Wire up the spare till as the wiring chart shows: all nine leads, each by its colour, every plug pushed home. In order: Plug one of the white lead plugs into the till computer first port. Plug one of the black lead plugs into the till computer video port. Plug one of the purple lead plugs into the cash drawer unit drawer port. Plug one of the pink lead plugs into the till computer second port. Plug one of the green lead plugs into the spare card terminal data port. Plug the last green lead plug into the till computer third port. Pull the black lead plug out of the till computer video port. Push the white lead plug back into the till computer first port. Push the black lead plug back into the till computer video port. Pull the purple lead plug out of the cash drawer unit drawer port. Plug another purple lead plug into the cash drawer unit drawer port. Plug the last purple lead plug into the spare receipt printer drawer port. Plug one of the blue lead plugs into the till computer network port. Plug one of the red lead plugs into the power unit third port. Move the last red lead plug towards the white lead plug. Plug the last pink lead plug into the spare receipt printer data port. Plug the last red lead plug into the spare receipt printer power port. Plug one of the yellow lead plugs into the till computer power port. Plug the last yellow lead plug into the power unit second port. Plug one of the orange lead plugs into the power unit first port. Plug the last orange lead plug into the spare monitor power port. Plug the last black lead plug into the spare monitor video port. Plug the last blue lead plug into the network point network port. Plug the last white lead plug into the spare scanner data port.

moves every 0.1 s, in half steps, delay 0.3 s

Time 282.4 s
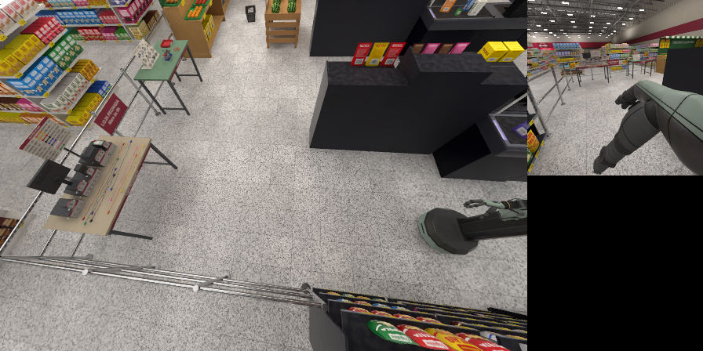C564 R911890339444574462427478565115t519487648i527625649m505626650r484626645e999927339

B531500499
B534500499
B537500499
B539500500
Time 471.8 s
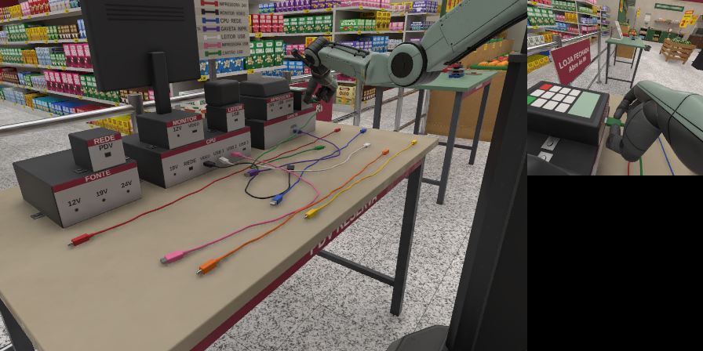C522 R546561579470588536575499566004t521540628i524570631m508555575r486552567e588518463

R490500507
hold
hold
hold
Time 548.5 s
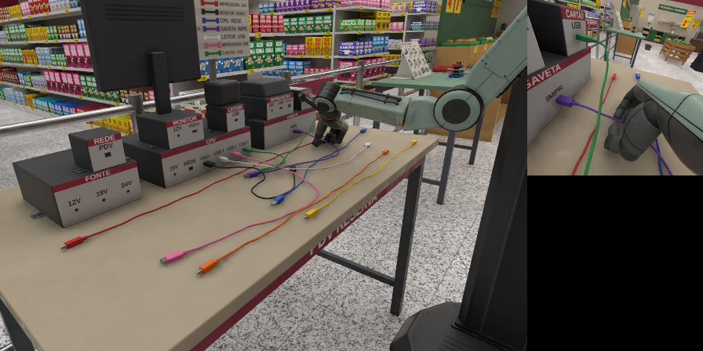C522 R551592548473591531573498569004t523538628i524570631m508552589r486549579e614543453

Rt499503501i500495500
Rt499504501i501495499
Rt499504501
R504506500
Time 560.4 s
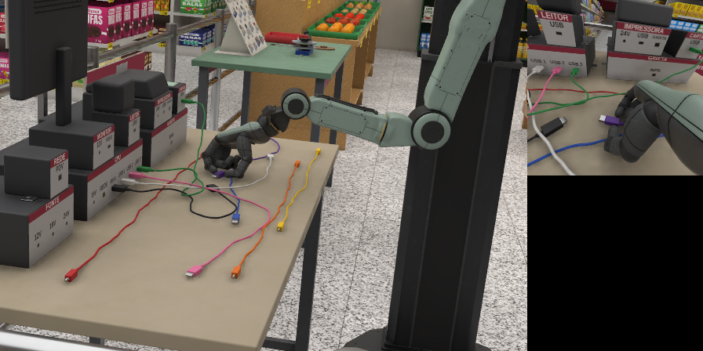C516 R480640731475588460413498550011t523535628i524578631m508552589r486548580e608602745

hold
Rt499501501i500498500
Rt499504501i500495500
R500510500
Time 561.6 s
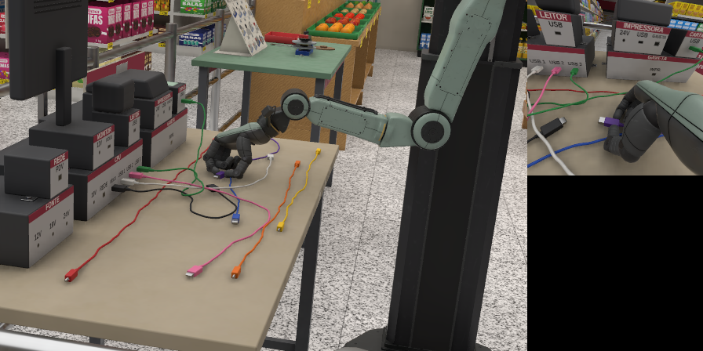C516 R480640731475588460414499551005t523536628i525568631m508552589r486548580e608602745

Rt502522490i505480487
Rt502522490m500500496r500500496
Rm500500496r500500497
R500510500t502522489i505479486m500500496r500500497
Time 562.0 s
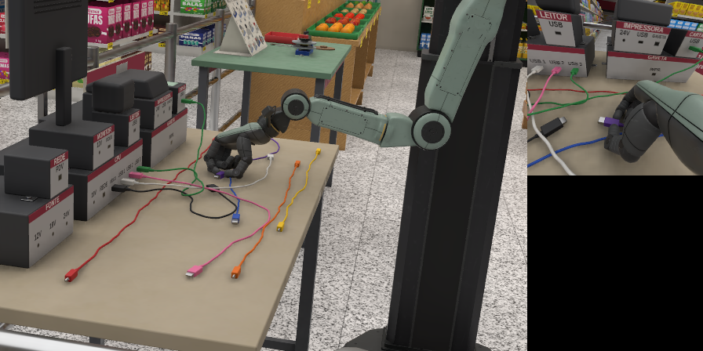C516 R480640731475588460414499551002t524538628i526567631m508552587r486549577e608602745

Rm500500496r500501497
R500506500
R500488504500502500500m500500496r500501497
R499468510500508500500
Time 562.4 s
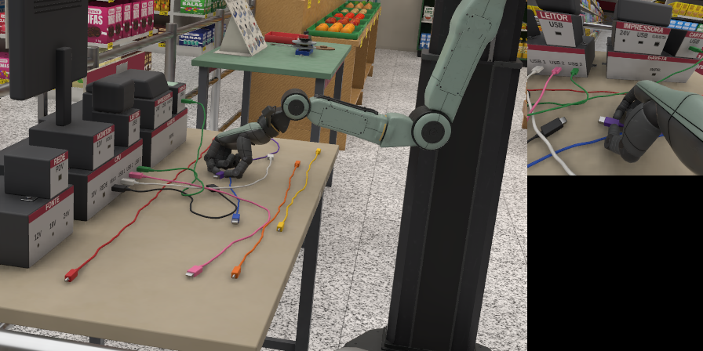C516 R480640731475588460414498550002t523538628i525567631m508552582r486549573e608602745

R498456518500520500500t502521490i505480487m500501497r500501497
R498456522500530500500t501518492i503483489m500501498
R497464528500534500500t501520491i504481488m500502498r500501498
R494472536500536500500t502521489i504479486r500501499
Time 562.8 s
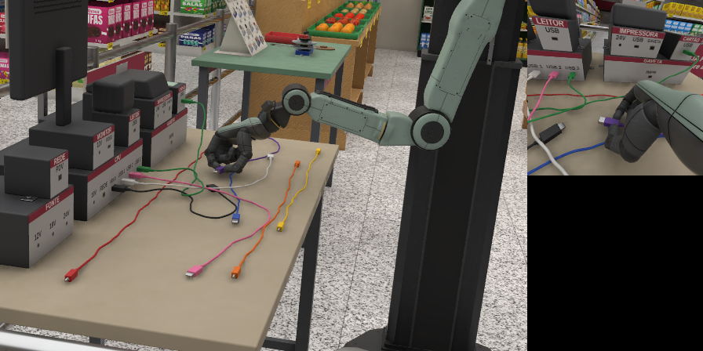C516 R480636732473588461416498555002t523538628i524567631m508552578r486550570e608602745

R492480539500536500500t502522489i503478485
R492482539500536500500
R492486541500536500500
R490490541500536500500
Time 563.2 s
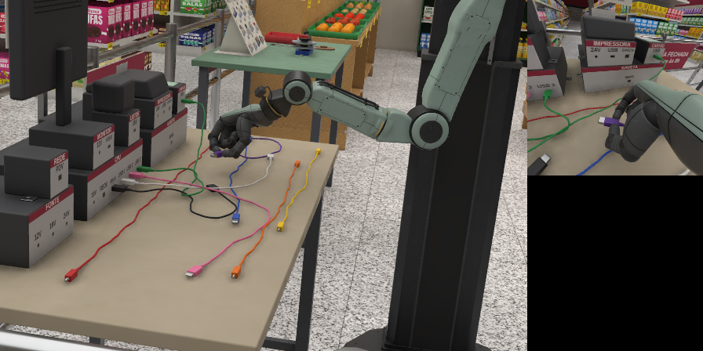C516 R478628740463588469434499575002t522539628i525567632m508554575r486551567e606601744

R488496541500536500500
R486498541500536500500
R486502543502536500500
R482504540502536500500
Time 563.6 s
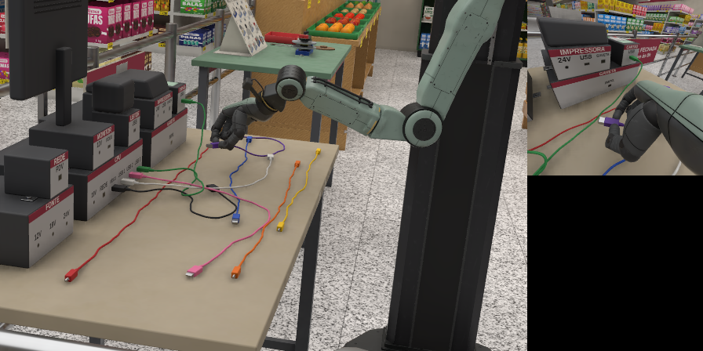C516 R476626748456587478454499589002t522539629i525567632m508554575r486551567e601600743

R480506538500536500500
R480508538500536500500
R478510538502536500500
R475512534502536500500
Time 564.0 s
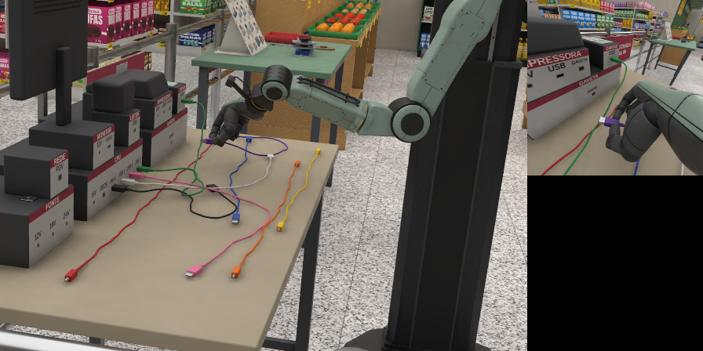C516 R472626759451587492483499599002t521539629i525567632m508554575r486551567e594597742

R471516531500536500500
R469518529500532500500
R463522526500520498500
R460524522
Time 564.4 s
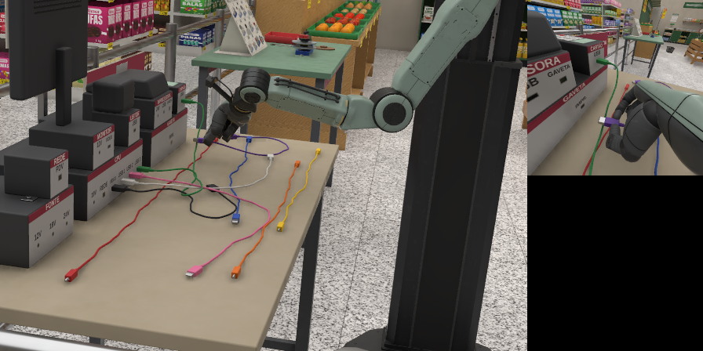C516 R466629768451587506511499599002t521539629i525567632m508554575r486551567e582591741

R475514512500500500500t504522488
hold
Rt505520490i504479486
Rt504516492i503483489m500500499r500501499
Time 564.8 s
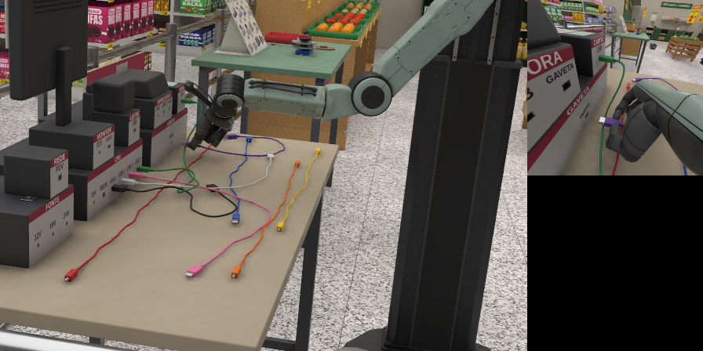C516 R458634774453587513524499597002t521539629i525567632m508554575r486551567e568582741

Rt504512495i502487492m500501498
Rt503510495i502488493m500500499
hold
Rt502511495m500500501
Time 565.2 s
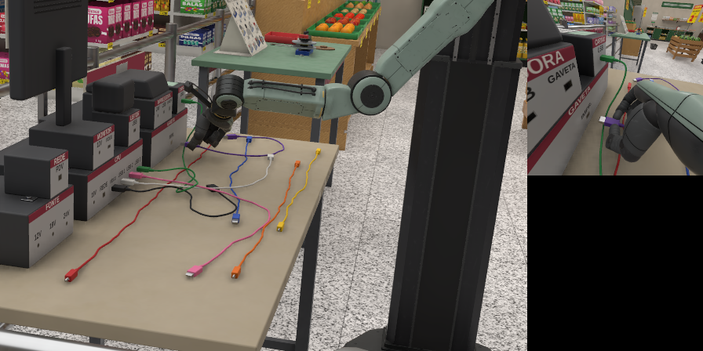C516 R458634773452587512523499597003t522539629i524567632m508554575r486552567e567582741

R498500502
R487500505502504496500
R481498508505506492500
R479498506503504492500t502512495m500500501r500499501
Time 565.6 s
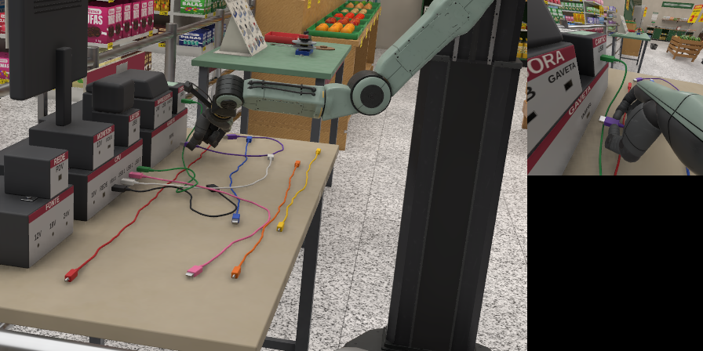C516 R458634773452587512523499597003t523538629i524567632m508554574r486552566e568582741

R483498504503504494500
R488498503
R490498501500500500500
R492500501
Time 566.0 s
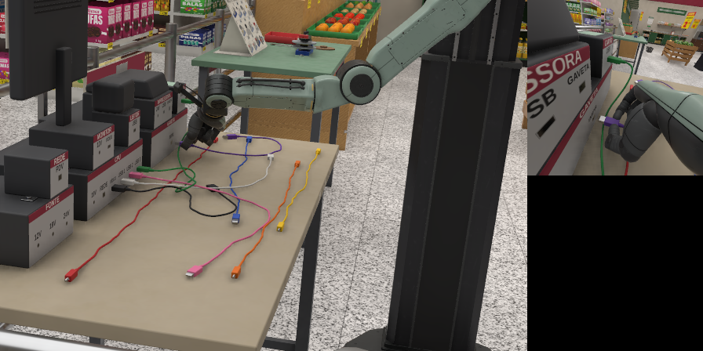C516 R454634775457589516526495596003t523539629i524567632m508555575r486552567e561575741

R492500501
R492500501
R494498501
R496498502
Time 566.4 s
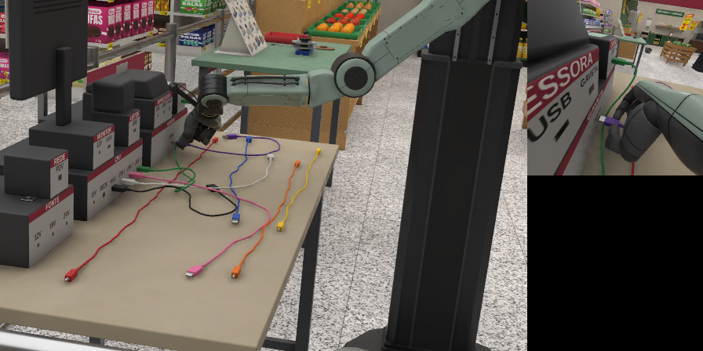C516 R452634775457589517527495596003t523539629i524567632m508555576r486551567e557571741

Rt503513494i503487492
Rt503516493i503485491
Rt504518491i504483489
Rt502520490i502480487
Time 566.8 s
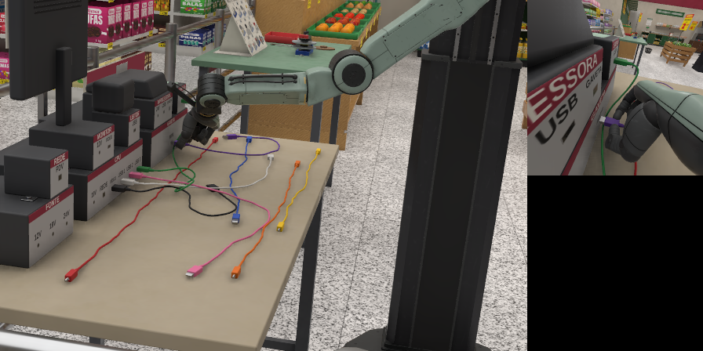C516 R451634775457589517527495596003t522539629i524567632m508555576r486551567e555570741

Rt503522489i503478485
Rt503522488
hold
Rt503520489i504479486
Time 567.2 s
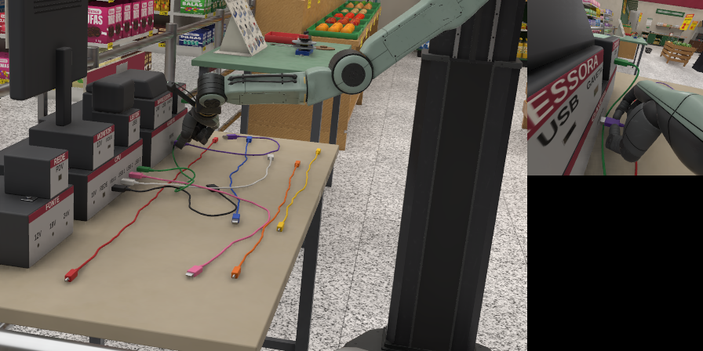C516 R451633776457589517527495596003t522539629i525567632m508555576r486551567e555569741

R498500500t503518491i504481488
R496500500500502500500t503519491i504480487
R494500499502504500500t504521489i505478485
R494500501t504522488i505477484
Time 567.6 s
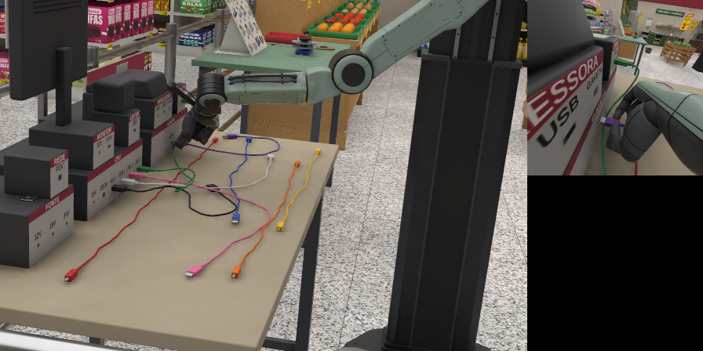C516 R451633776457589517527495596003t521539628i525567632m508555576r486551567e555569741

R492500501
R492500501
R492500501
hold
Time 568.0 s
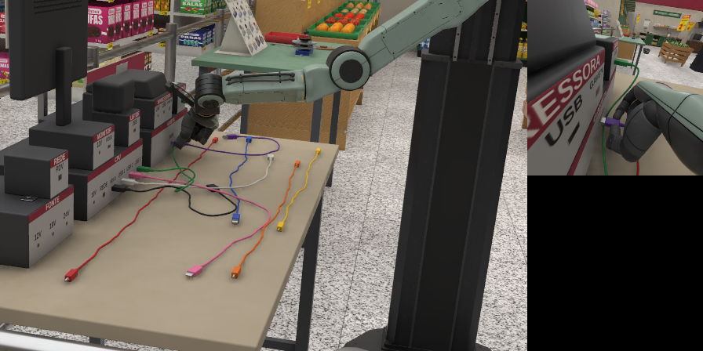C516 R450633776457588518528494596003t521539628i525567632m508555576r486551567e553567740

R490500501
R488500501
hold
R488498501
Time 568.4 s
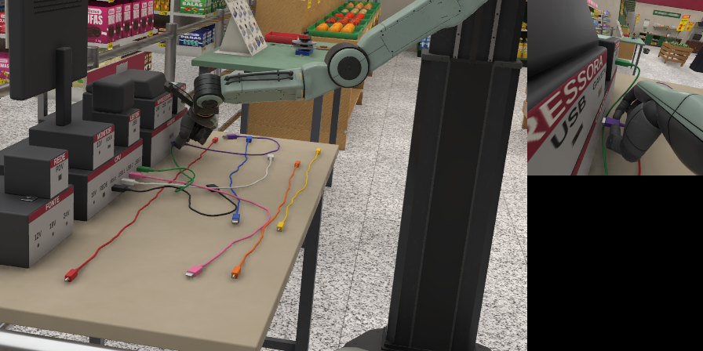C516 R450634776457589518529494596003t521539628i525567632m508555576r486551567e552566740

R486500501
R486500503
R484498502
hold
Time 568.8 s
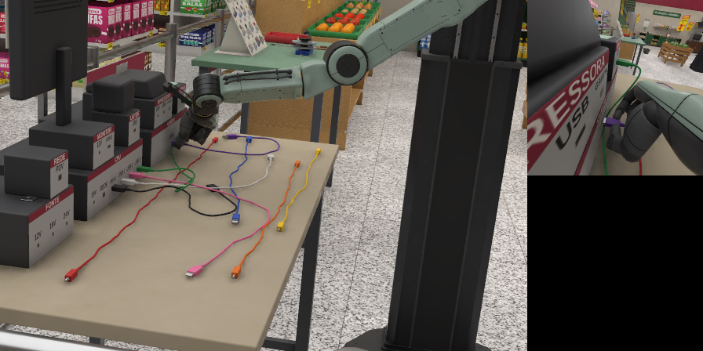C516 R449634776457589518529494596003t520540628i525568632m508555576r486551567e551564740

R486500503
R486500501
hold
hold
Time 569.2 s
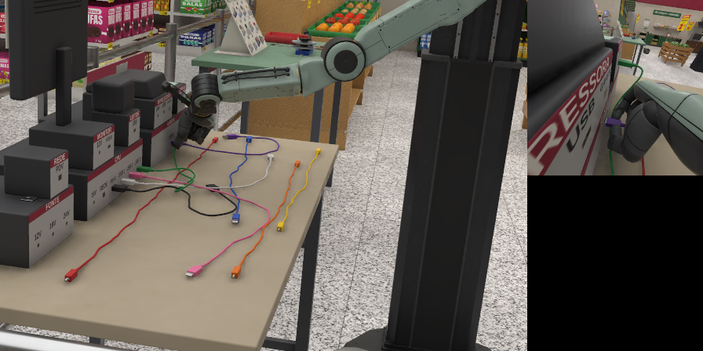C516 R448634776457588518529494596002t519540628i525568632m508555576r486551567e549562740

R490500501
R494500501t506519491i504480487m500499501r500500501
R500500500t505509496i502492493m500499506r500498506
R500498500t504498500i499506497m499498512r500500508
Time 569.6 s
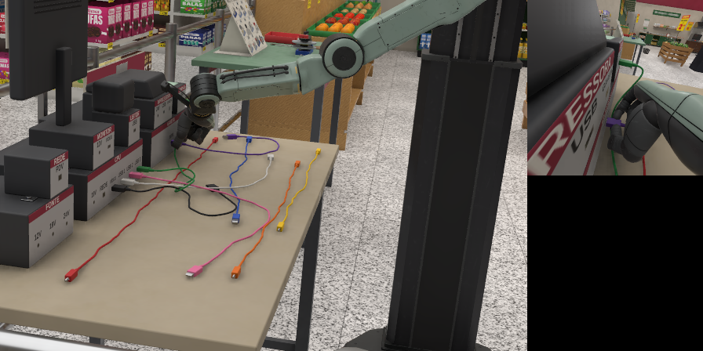C516 R448634776457589518529494596002t519540628i525568632m508555576r486551567e548560740

R500498500500500498500t503495501i498510498r500498510
R502488500t503494502i498511500m500500508r500498507
R508480501i498508501m500500503
R516472498t500499500i499505500
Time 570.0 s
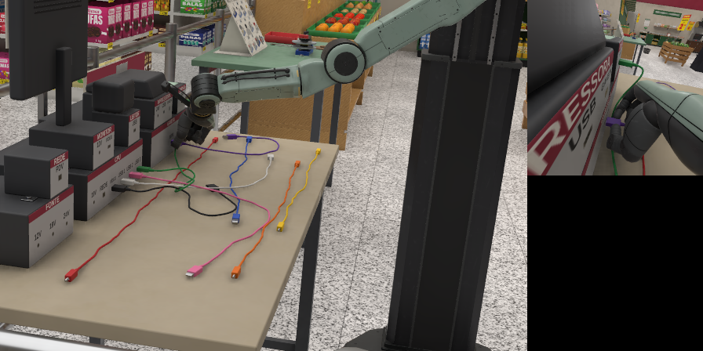C516 R448634776457589518528494596003t521539628i525570630m508552584r486550574e550563740

R524464496
R530464497500496500500
R532468501500492500500i500499500
R536470504500492500500
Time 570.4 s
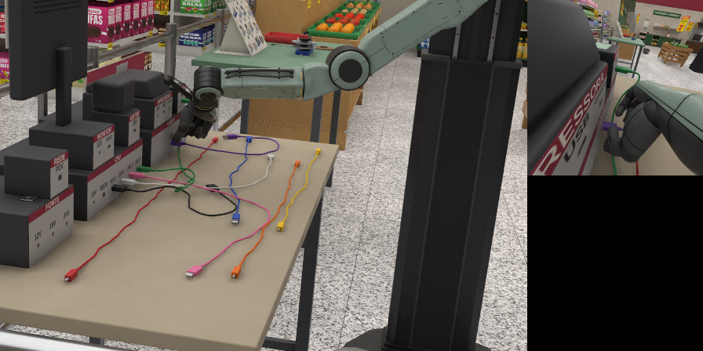C516 R450628776458589518529494596013t523534629i523581630m508552589r487548579e553567741

R536472504500490500500i500497500
R539472508500488500500
R549470517500486502500i500498500
R554468522500484502500
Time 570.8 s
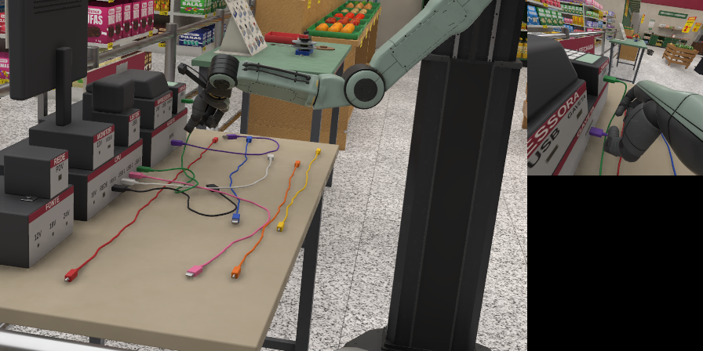C516 R457621776457589515523495597013t522535629i523580630m508552589r487548579e563578741

R561468530500482500500
R566468541498480500500
R569472549498480500500
R571478555500478500500
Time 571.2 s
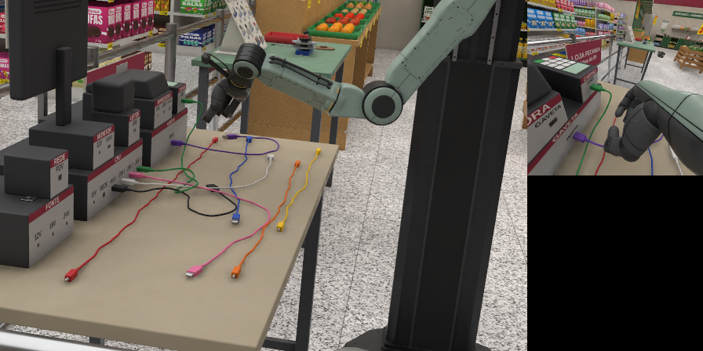C516 R468614779454588510511495599012t522535629i523578630m508552589r487548579e576588744

R550486541500484502500
R520494516
hold
hold
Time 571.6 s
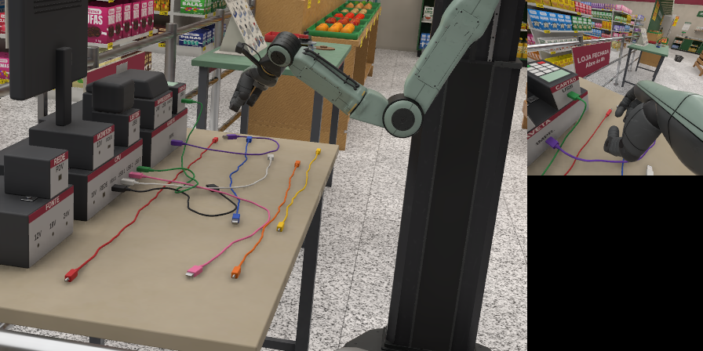C516 R483608790453588501495496600011t522535629i523578630m508552589r486548579e591596750

hold
hold
R502498502
R500500502
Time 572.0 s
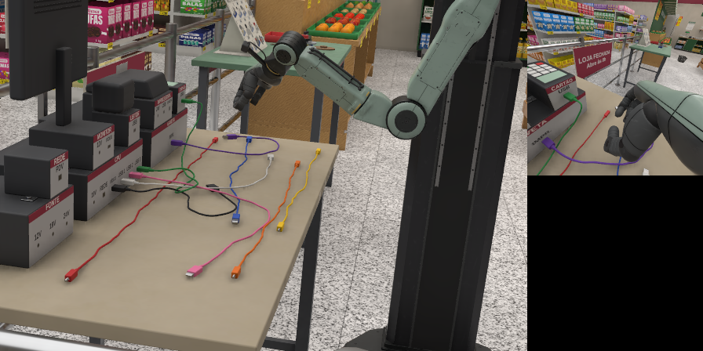C516 R484608791453588501494496600011t522535629i523578630m508552589r486548579e594597751

hold
hold
hold
B498500500
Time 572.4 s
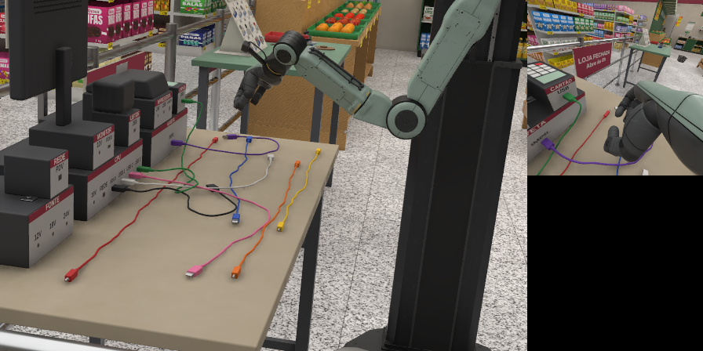C516 R484608791453588501495496600011t522535629i523578630m508552589r486548579e594597751

B489500500
B475500501
B463500501
B457500501
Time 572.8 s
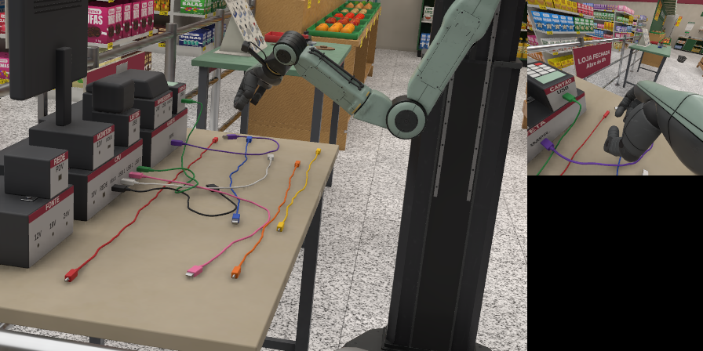C516 R484608792453588501495496600011t522535629i523578630m508552589r486548579e594597751

B458500502
B465500502
B478500501
hold
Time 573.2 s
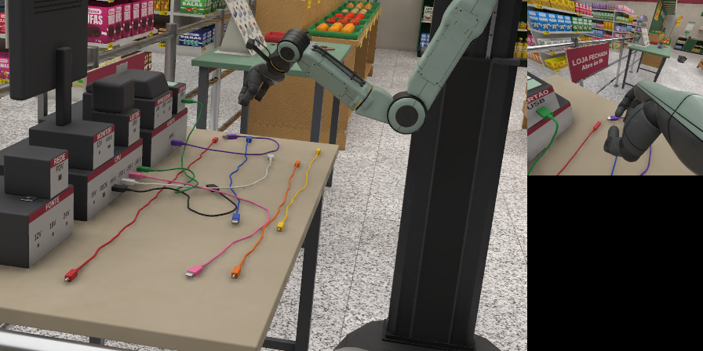C516 R487608809453588501494496600011t522535629i523578630m508552589r486548579e596597765

hold
R502522536500486500500 B500500500
R506546581498470500500
R509562593496464500500
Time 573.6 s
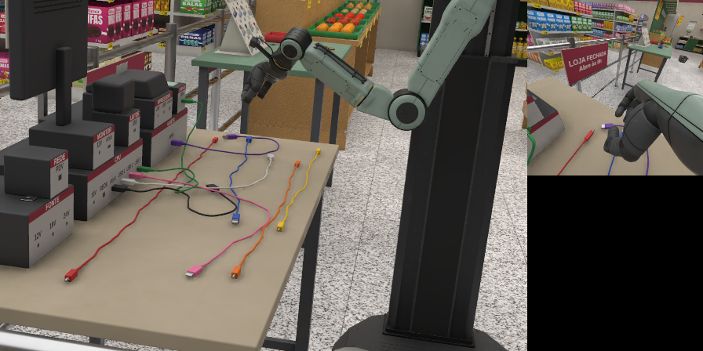C516 R488608816453588500494497600011t522535629i523578630m508552589r486548579e598597775

R506570579498466500500
R503574549500474500500
R501568526500482502500
R503542512502490502500
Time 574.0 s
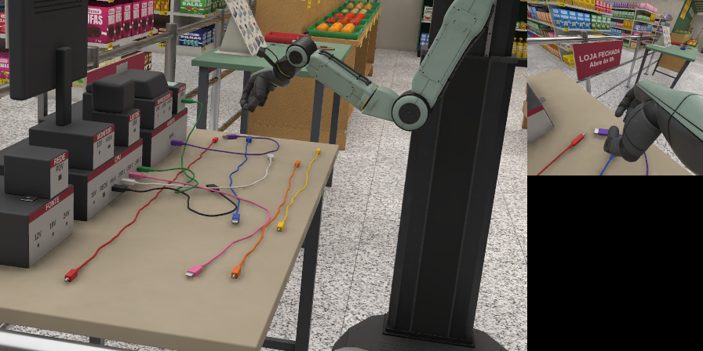C516 R489618831455589488473499596011t522535629i523578630m508552589r486548579e603598781

hold
hold
hold
hold
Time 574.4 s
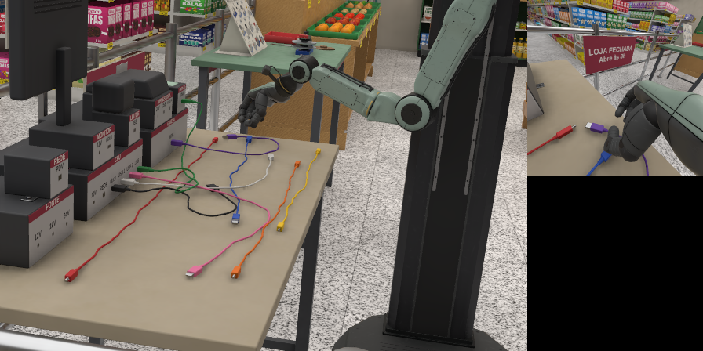C516 R490630836457589483461498592011t522535629i523578630m508552589r486548579e607599784

hold
R498502500
hold
hold
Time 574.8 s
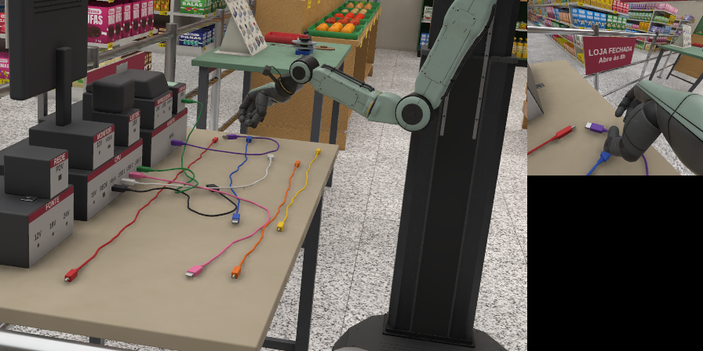C516 R490630836456588484461498592011t522535629i523578630m508552589r486548579e607599784

hold
R485508490
R470518481498502500500
R470526481
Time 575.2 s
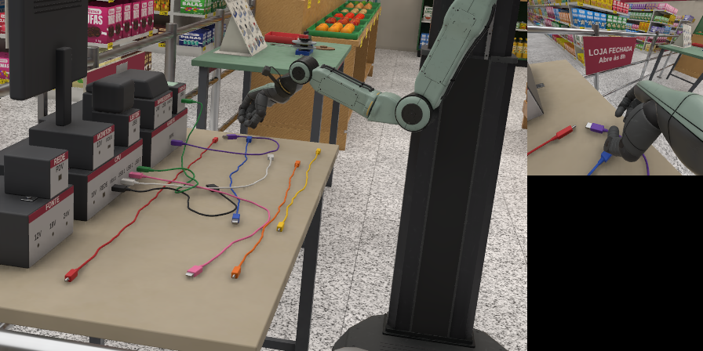C516 R489630836456588484461498592011t522535629i523578630m508552589r486548579e607599784

R477530486
R487528491
R492524495500500502500
R498522498
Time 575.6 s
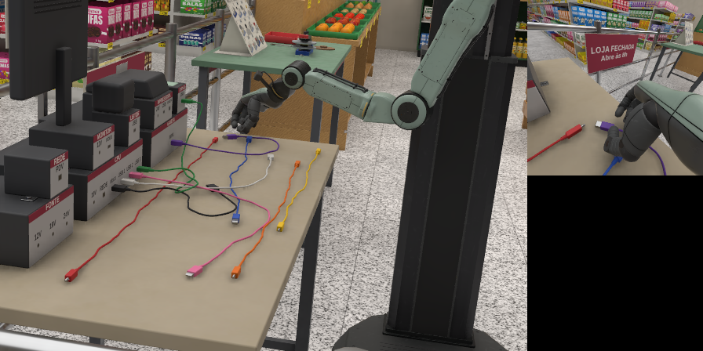C516 R484635832457588483462499592011t522535629i523578630m508552589r486548579e604598784

R500518500
R500510500
hold
hold
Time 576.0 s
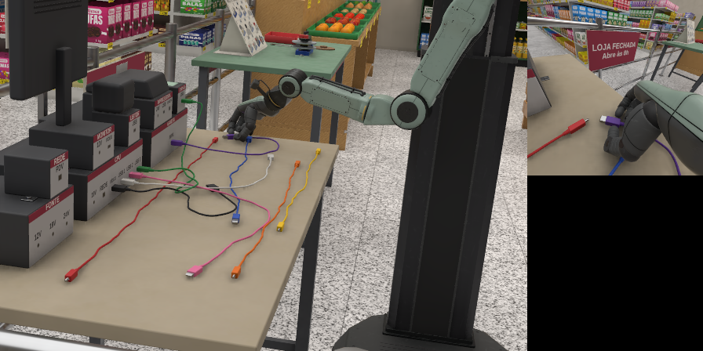C516 R482640831456588483462499592011t522535628i523578630m508552589r486548579e603598784

Rt499502501i500497500
Rt499503501i500495500
hold
Rt499503500i501495500
Ri501495500
Rt499502500i501495500
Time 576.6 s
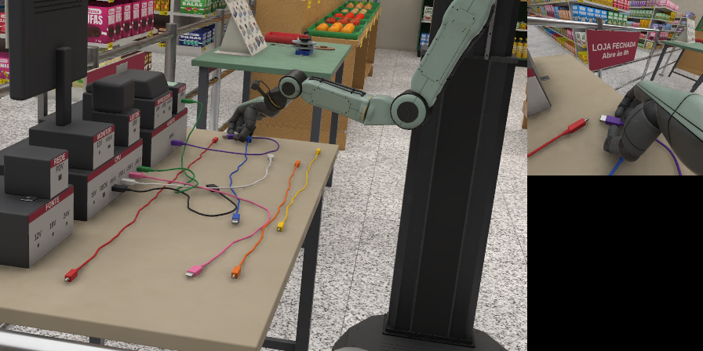C516 R482640831456588483462499592009t523536628i523576631m508552589r486548579e603598784

Rt499502501i500495500
Rt499502499i500497498
Rt500510496i502490494m500500497r500501497
R500508500t501518491i503484489m500500496r500500496
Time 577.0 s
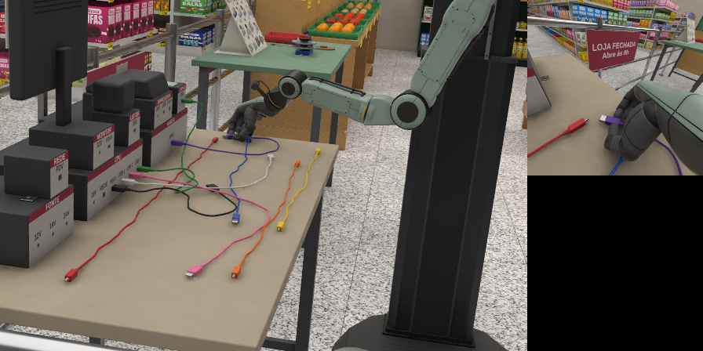C516 R482640831456588483462499592004t523538628i525570631m508552589r486548579e603598784

Rt502519491i504482489
Rt501520490i502480488m500500496r500500497
Rt501520490m500500496r500500497
Rt502520490r500500497
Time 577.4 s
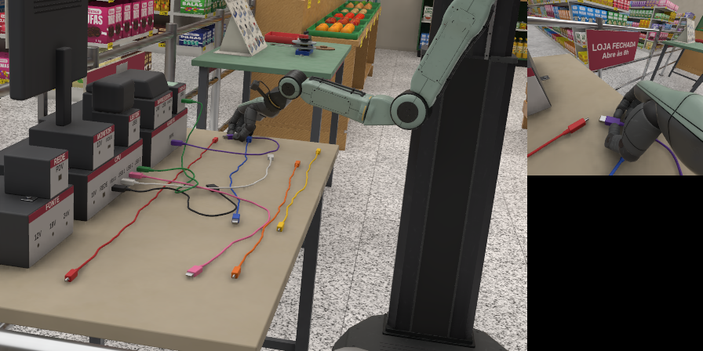C516 R482640831456588483462499592002t523540627i526569630m508552587r486549577e603598784

R500494498m500500496r500501497
R500470496r500501497
R499442486500504500500t503519491i503481488m500500496r500501497
R499422468500512500500t502514493i502485491m500500497r500501497
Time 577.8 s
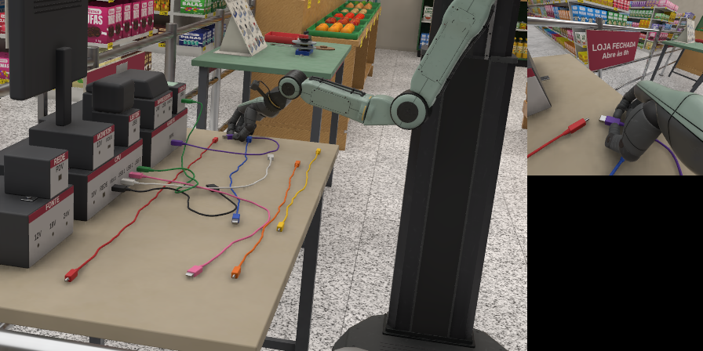C516 R482640831456588483462499593001t523540628i525569631m508552582r487548573e603598784

R497418447500520500500t502513494i502486492m500501497r500501497
R495422431500524500500t503515493i503484490r500501498
R492430421500524500500t503517492i504482489m500502499r500502499
R489436412498524500500t503519490i504481487
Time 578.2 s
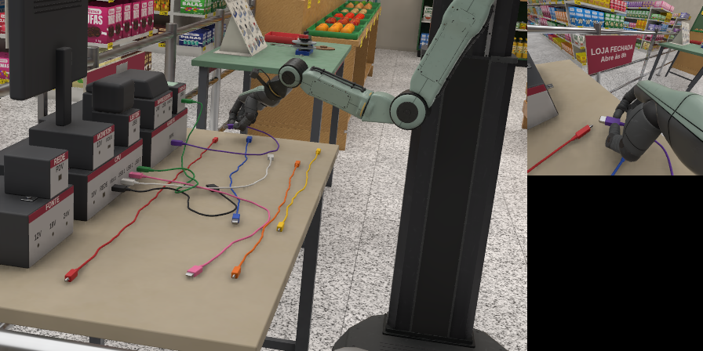C516 R482629827455588485466499594001t522540628i525569631m508552578r486550569e602598782

R487446406498524500500t503521489i505480487
R484454402500524500500
R480462398500526500500
R474468397500526500500
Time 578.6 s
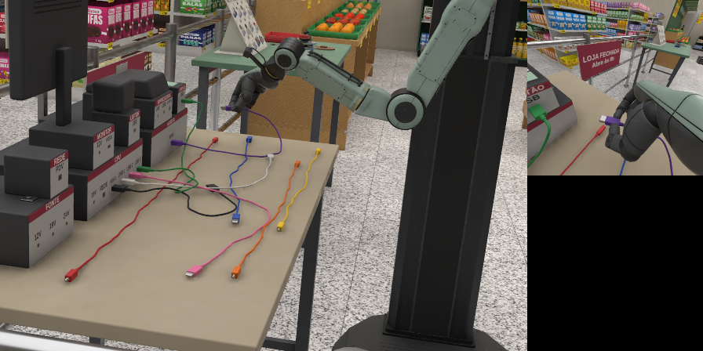C516 R481613811452588493484499599003t523540628i524569631m508554576r486552567e596596775

R468478396498524500500
R460486399498524500500
R454496413500522500500
R448508433500516500500
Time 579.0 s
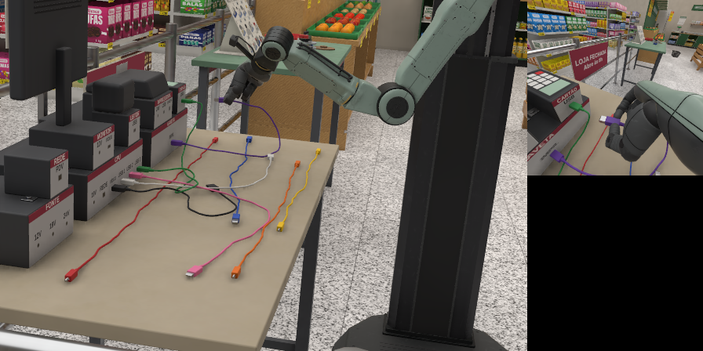C516 R476604789451587503504498600003t522540628i524569631m508555576r486552567e586591765

R445518448498510500500
R447522471498506500500
R451524489
R468516497
